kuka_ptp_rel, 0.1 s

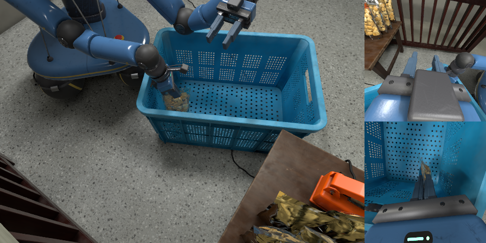R joints -53 49 52 11 -85 147, 452 354 280, 1 35 -94, 100 -5 -1, 6. L joints 55 41 98 86 -109 -46, 517 479 576, 68 -67 -30, -71 -70 -5, 41. Torso joints 10. Camera 1017 312 1042, -50 5 -87, 17 98 -4

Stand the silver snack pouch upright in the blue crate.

R: PTP_REL {A1 0.02, A2 0.02, A3 -3.61, A4 0.16, A5 3.52, A6 -0.76}
R: GRIP(0.0)
